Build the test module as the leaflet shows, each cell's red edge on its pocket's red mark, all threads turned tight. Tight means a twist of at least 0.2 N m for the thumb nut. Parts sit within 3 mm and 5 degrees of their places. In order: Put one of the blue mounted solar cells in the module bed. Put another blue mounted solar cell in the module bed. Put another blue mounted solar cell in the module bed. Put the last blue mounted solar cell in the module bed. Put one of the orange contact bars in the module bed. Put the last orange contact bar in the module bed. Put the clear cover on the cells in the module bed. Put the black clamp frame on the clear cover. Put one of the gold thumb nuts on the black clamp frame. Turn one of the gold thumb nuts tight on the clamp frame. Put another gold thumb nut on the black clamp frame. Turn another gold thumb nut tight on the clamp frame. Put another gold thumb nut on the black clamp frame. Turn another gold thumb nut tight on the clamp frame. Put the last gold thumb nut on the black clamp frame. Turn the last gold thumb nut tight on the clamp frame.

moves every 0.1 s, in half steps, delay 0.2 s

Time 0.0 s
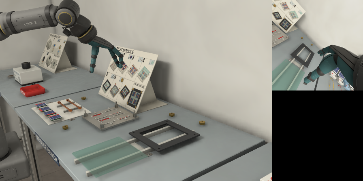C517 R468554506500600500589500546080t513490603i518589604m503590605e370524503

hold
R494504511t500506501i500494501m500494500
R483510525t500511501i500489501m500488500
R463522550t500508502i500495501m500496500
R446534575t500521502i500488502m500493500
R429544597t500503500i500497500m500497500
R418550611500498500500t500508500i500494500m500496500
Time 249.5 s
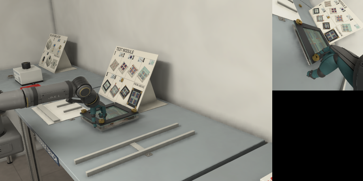C517 R450624556500600501547500588040t513505604i515579605m506537562e369576499

R492498465i498495501e483510486
R502498481i499493501
R515498507i500495501
R521500529i501498500
R515500545
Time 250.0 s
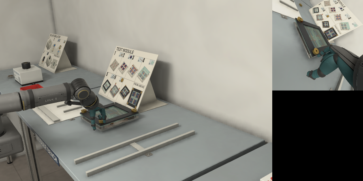C517 R450624550500600501548500588039t513505604i511576605m506537562e367578498

R504500557
R495500562
R495500549
hold
hold
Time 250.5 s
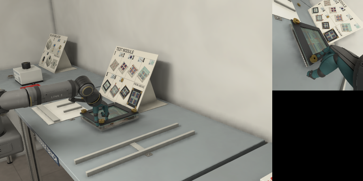C517 R452624560500600500547500588038t513505604i512574605m506537562e372576501

hold
hold
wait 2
R496500476
R493500454498498499500
R490500444e478512480
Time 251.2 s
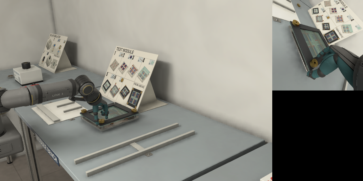C517 R452624562500600500548500588038t513505604i512574605m506537562e373575502

R490498451
R487498462
R481500470i501496500
R470500479i502492501
R463500492i503491501
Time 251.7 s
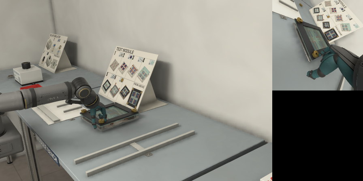C517 R450624553500600500547500588041t513505604i511580604m506537562e368577498

R461500510i504492501
R465500526i504495501
R481500534i503499501
R496500535i501502500
R511500534i499503500
